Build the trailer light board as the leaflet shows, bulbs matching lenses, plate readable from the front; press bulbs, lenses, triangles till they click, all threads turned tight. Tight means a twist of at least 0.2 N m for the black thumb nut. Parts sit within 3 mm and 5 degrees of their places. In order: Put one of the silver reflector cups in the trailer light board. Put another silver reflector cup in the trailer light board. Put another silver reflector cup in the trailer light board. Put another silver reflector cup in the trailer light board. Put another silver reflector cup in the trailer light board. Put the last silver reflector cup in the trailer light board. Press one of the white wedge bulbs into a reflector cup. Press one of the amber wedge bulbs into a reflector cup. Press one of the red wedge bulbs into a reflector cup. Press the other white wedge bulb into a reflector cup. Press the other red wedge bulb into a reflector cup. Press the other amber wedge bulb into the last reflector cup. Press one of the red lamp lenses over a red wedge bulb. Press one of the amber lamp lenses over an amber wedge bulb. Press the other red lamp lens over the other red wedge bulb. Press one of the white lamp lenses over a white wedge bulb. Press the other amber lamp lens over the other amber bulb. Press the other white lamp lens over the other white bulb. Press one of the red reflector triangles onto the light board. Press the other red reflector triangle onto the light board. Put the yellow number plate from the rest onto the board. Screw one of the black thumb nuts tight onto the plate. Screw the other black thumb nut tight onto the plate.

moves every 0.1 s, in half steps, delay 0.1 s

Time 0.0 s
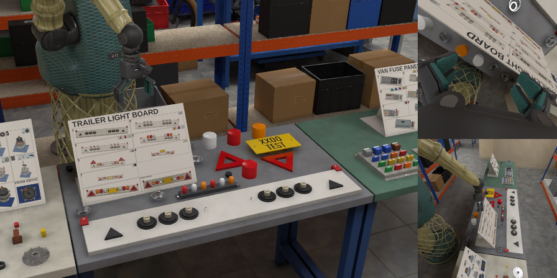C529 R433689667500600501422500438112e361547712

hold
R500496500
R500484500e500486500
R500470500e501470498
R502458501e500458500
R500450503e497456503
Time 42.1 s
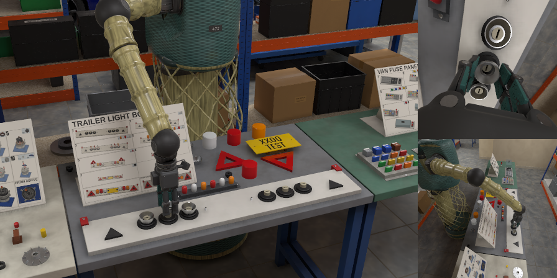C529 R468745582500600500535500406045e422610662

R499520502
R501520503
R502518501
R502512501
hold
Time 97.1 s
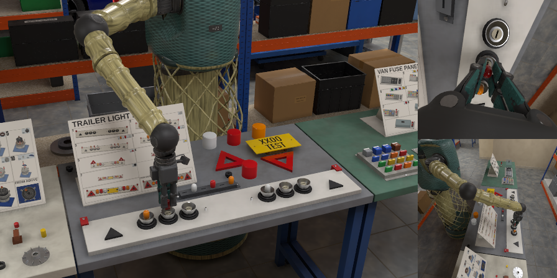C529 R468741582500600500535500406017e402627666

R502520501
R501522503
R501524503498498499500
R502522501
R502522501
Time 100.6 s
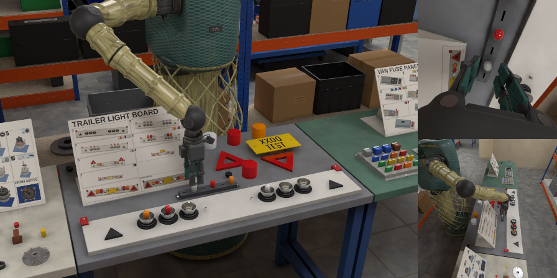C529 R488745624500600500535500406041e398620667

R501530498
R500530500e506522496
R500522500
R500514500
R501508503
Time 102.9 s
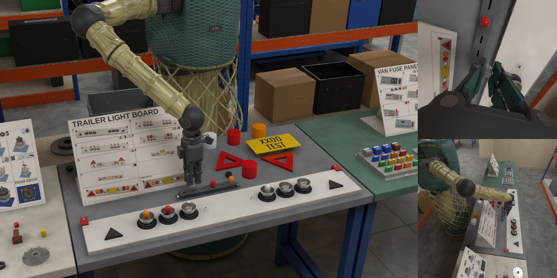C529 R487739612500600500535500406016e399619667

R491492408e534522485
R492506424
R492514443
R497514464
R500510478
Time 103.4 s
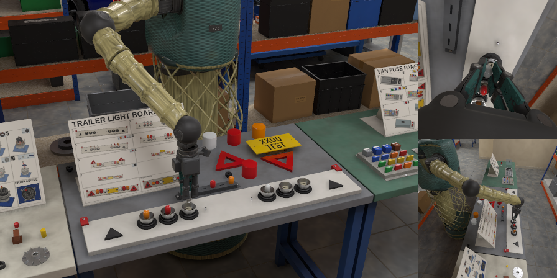C529 R484739591500600501535501406016e408624664

hold
hold
R502498501
hold
R502502501
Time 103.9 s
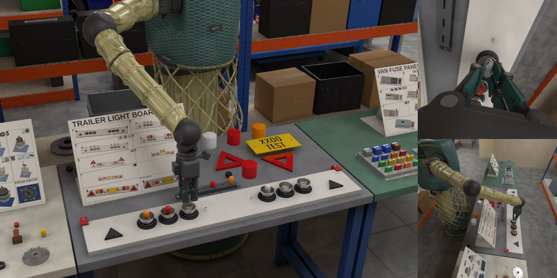C529 R485740589500600500535500406016e409625663

R502510501
R502518501
R500520500
R500518500
R502522501e503518499
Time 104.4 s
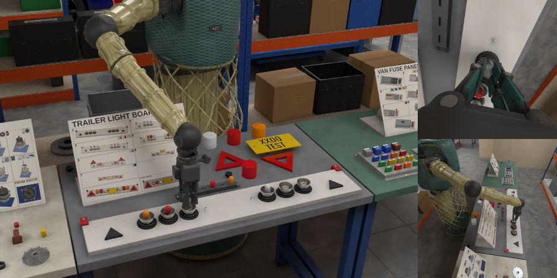C529 R485744589500600500535500406016e411626663

R501526503
R502524501
R502522501
hold
R502524501
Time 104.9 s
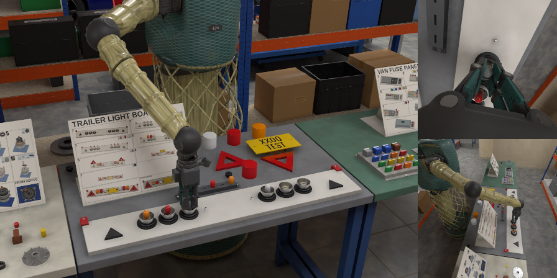C529 R485746589500600500535500406016e412629663

R502524501500500500500
hold
R502522501
R502512501
R502502501500500500524
R502500501
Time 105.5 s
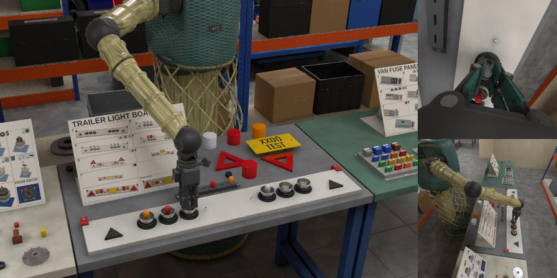C529 R485746589500600500535500406016e412629663

hold
R497496501
R497494501
R499482502
R503470503e488488504
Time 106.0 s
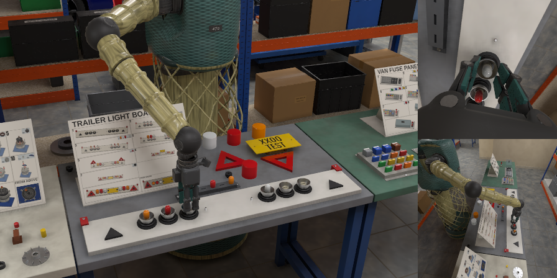C529 R484746589500600500535500406040e411628663

R509462516
R516464534
R531468557
R540480583
R550496597e492482503
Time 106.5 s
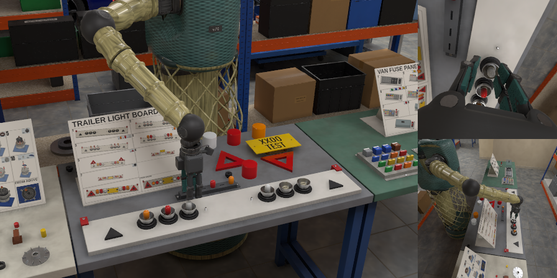C529 R488738596500600499535499406040e408622664

R554510603e500494500
R549524595
R544526580
R534526565
R528522550503500499500
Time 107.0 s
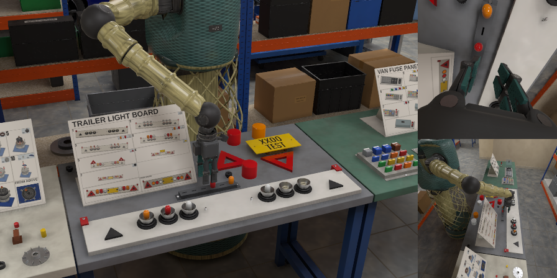C529 R501741621500600499535499406040e409618664

R519516533e505512498
R509510521e503508499
R503504510e500502500
hold
R502500501
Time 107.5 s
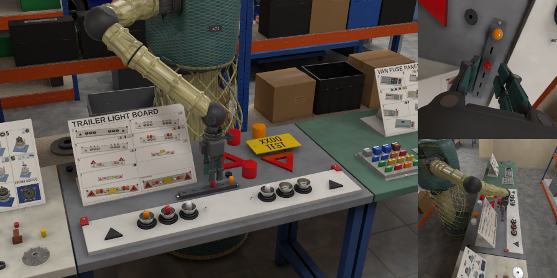C529 R505745630500600500535500406040e411619663

hold
R500502500
R500510500
R500522500
R500530500
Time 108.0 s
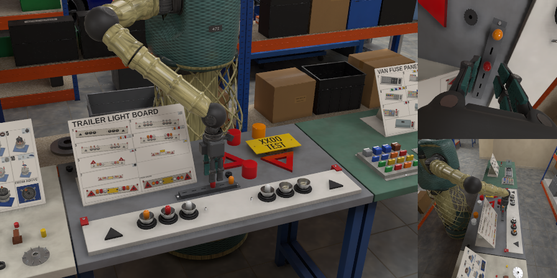C529 R505746630500600500535500406040e412620663

R500532500
R502524501
R502512501e503510499
R502504501e500506500
Re500504500
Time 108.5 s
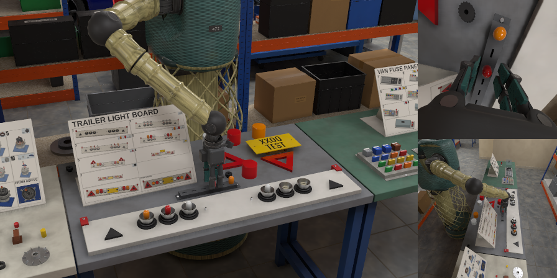C529 R505752630500600500535500406040e414623662

hold
hold
R500498500500500500468
hold
hold
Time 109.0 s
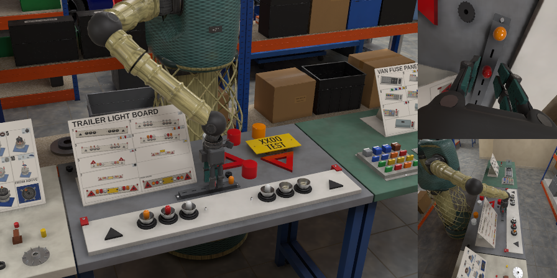C529 R505753630500600500535500406040e414624662

hold
hold
hold
R502498501
R502482501
R504464500
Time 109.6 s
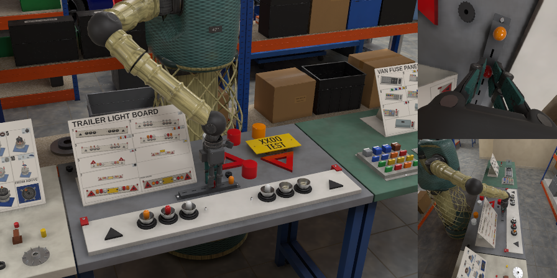C529 R505752630500600500535500406017e414624662

R519452497e504478500
R540452497e521482495
R573456490e554484489
R600464486e577496485
R617470482e597502484
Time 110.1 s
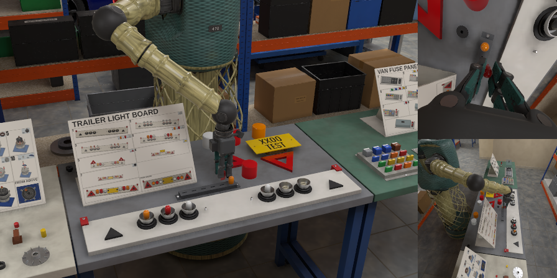C529 R517740628500600500535500406017e419618661

R626476481e608504487
R628484482e613512491
R628492482e611522497
R618502484e607526501
R602508487e595528505
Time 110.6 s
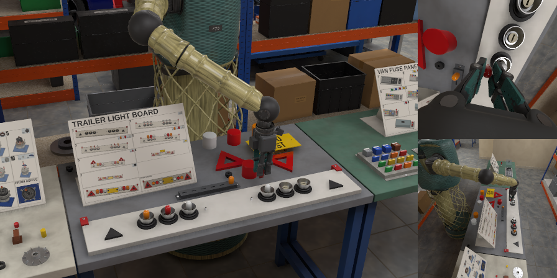C529 R551735623500600501535501406017e448621659

R580514489e577530507
R559514491
R537516493
R521512495
hold
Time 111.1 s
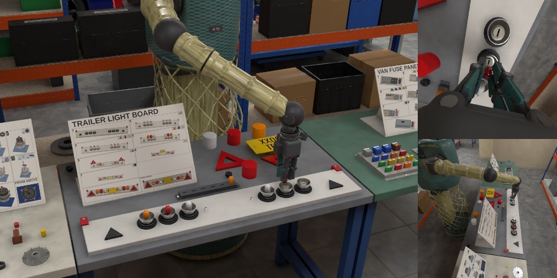C529 R569739620500600500535500406017e468628661

R500502500
hold
hold
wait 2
R497500501
hold
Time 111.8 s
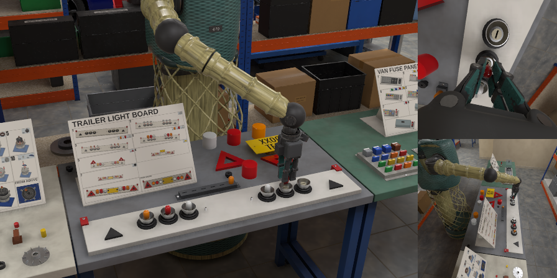C529 R569740620500600500535500406017e469629661

R498498499
hold
hold
R502500501
R504506501
R506514502
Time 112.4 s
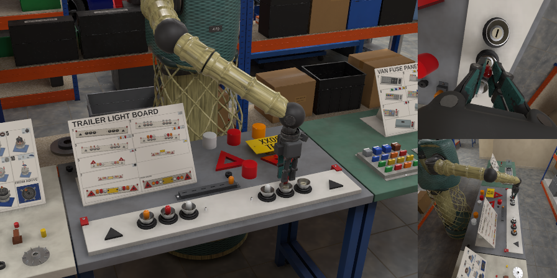C529 R569740620500600500535500406017e469629661

R503520503
R501520503
R500520500
R501524498e504520501
R502526501e504526501
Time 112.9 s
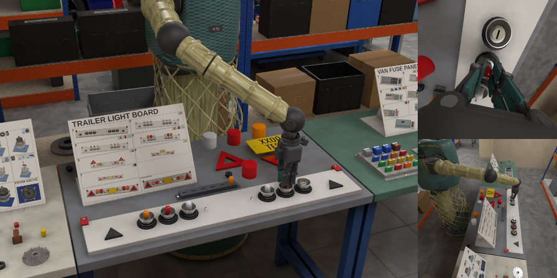C529 R569745620500600500535500406017e471632661

R502522501
R502524501
hold
hold
R500512500
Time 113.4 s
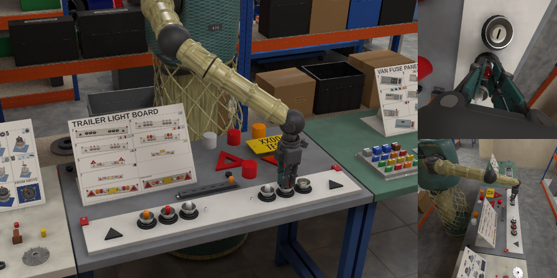C529 R569746620500600500535500406017e472634662

R502502501500500500524
R502500501
hold
hold
R497494501
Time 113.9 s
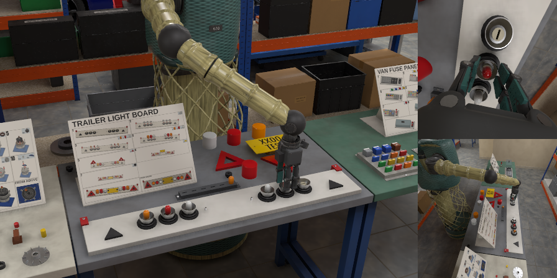C529 R570747620499600500535500406041e472633662

R498482499
R496468500
R480460507
R460460514e450468491
R433470523e426464490
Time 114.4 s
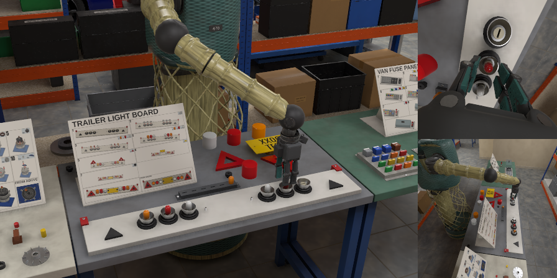C529 R567741621500600500535500406041e468628661

R408484530e407466491
R391498536e395468495
R383512540e390476500
R390522538e402492502
R403526533
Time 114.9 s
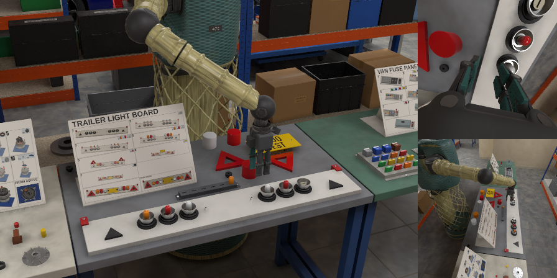C529 R542738629500600499535499406041e443619659

R425528526
R441524519
R460516514
R476510508e475508503
R490504504e487508501
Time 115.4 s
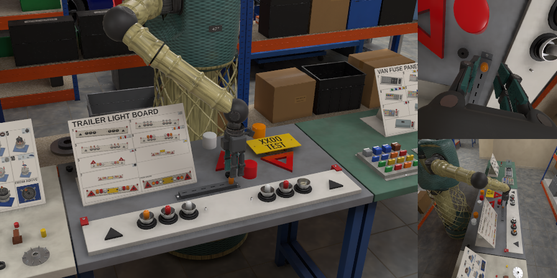C529 R523744636500600499535500406041e427618660

Re496502500
R502500501
R504502501
R502502501
R500512500
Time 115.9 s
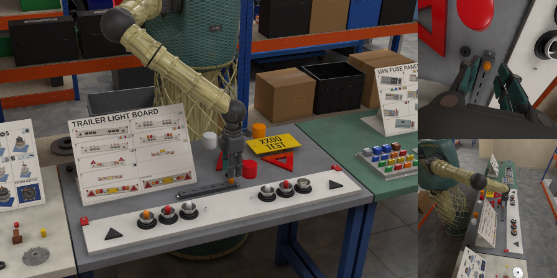C529 R522745636500600500535500406041e425620660

R500522500500498500500
R502530501
R502530501
R500522500
R500514500
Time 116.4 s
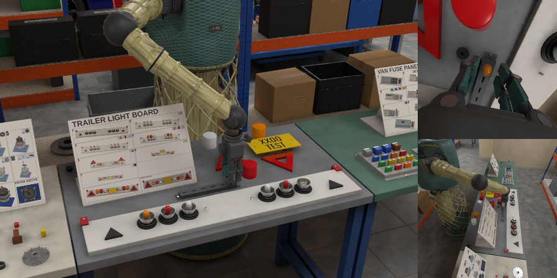C529 R522751636499600500536500407041e428623660

hold
hold
hold
R500500500500500500467
hold
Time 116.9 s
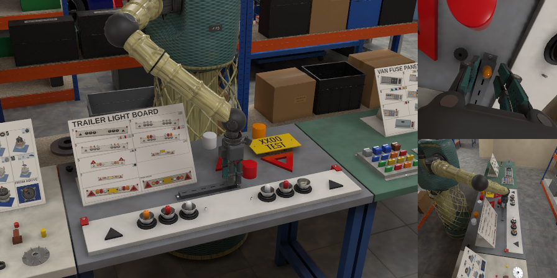C529 R522753636500600500536500407041e428624660

hold
hold
hold
hold
R501488503
R502472501e488490502
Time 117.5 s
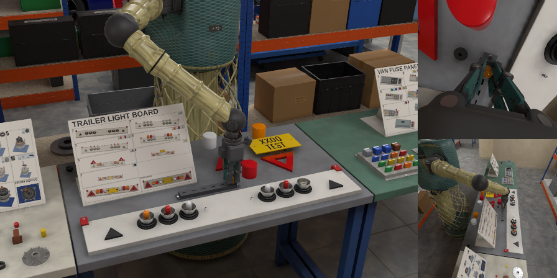C529 R522753636500600500536500407017e428624660

R512458498
R527450496
R557450492
R589458488e567492494
R612470484e588506494
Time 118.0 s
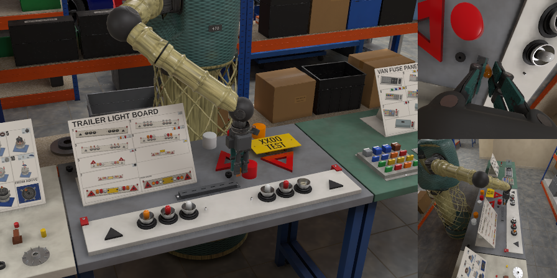C529 R531741635500600500536500407017e431618660

R622478480e600514497
R628482480e611518501
R630488482499502497500e614520506
R622496486e610524511
R612504488e604530515
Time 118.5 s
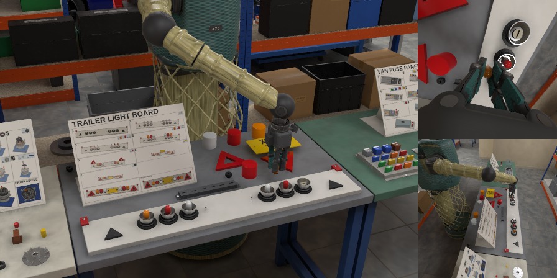C529 R564736630500600501535501406017e460622660

R592510489e590532516
R571516489e571530515
R549514489
R528514494
R512508496
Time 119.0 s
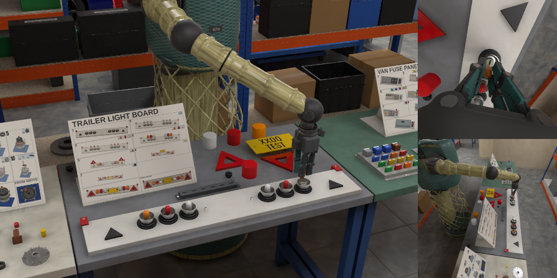C529 R585739627500600501535501406017e482631664

R505504498
hold
hold
hold
R497508501
R497518501
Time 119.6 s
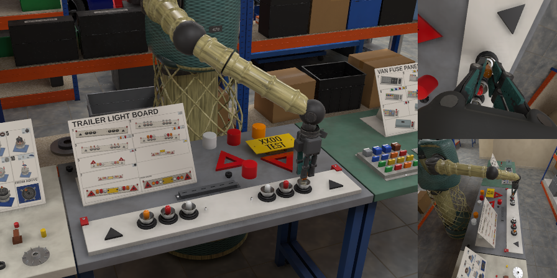C529 R586740627500600500535500406017e484632665

R498522499
R498520499
R500524500e506518502
R500526500e501524503
R500524500
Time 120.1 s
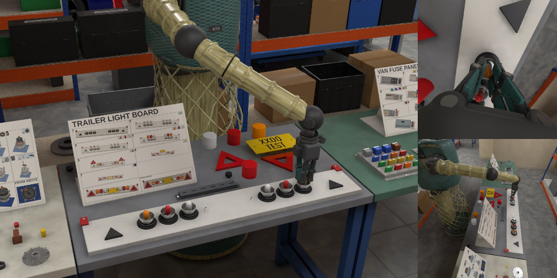C529 R586746627500600500535500406017e485635665

R500522500
hold
hold
R499512502500500500500
R499502502500500500524
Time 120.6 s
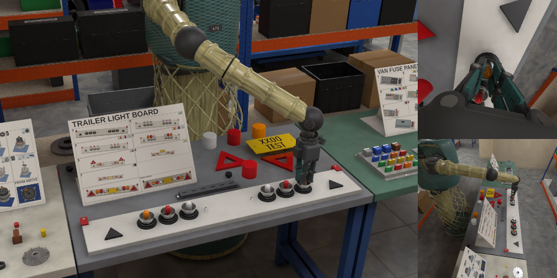C529 R586747627500600500535500406017e486637666

R499500502
hold
hold
R500494500
R500482500
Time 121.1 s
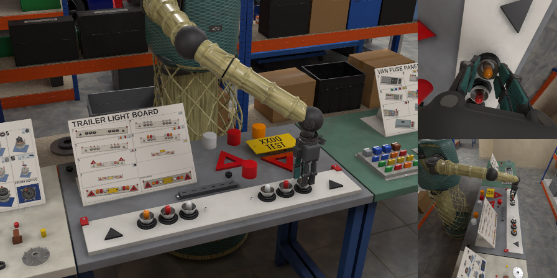C529 R586747627500600500535500406041e485636665

R497468503500500500508
R489462517e475468492
R477464536500502500514e462466487
R461472560500506500500e448458486
R447480580500506500510e437450486
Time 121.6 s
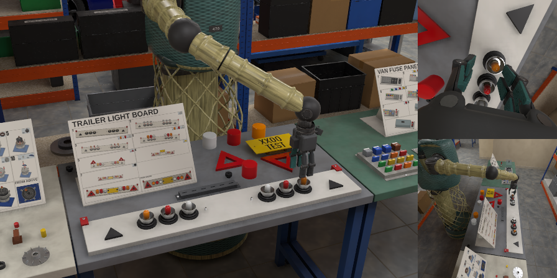C529 R582738632500600499534499406058e480629664

R437490600502506501500e438452488
R431494608502508501508e439456491
R430500612502508501500e442458494
R428504611502506501509e452466496
R428506611504506501500e456472498
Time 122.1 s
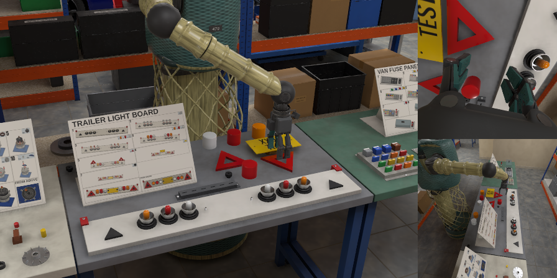C529 R564736660501600498527498404078e463616661

R430506612504508501500e460474499
R429508614502508501500e468482500
R431510615502508501500e472488500
R434512614504508501500e483496500
R437512611503506503500e490502498
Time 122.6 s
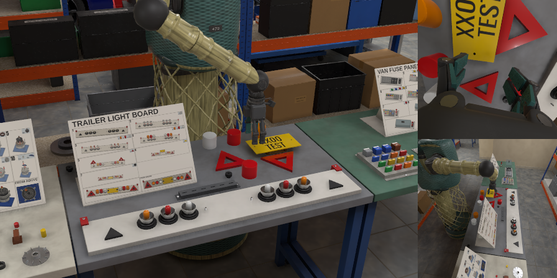C529 R544739691501600499520499402084e453609660

R441510601501506503500e490508498
R445510590e490514498
R454506572502502501500
R465504555502502501500
R479504537502502501500
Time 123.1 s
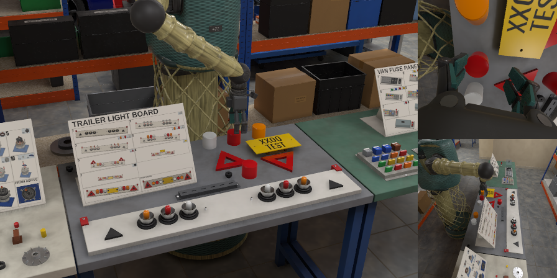C529 R530741714500600499516499401084e450611660

R489502523
R494502510
hold
hold
hold
hold
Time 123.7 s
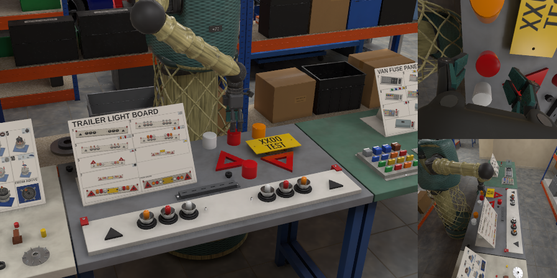C529 R527741718500600500515500401084e450612660

hold
R502498501
hold
R502500501
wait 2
R500518500e501520498
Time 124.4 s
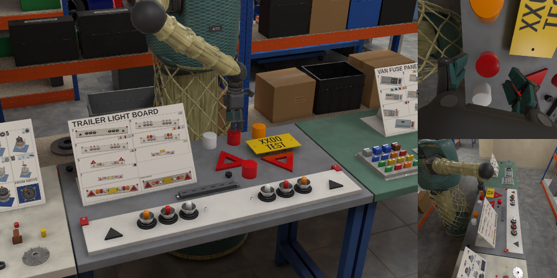C529 R527741718500600500515500401084e451612660

R501536498e506532496
R501546498e510540497
R501546498
R499538502
R499522502
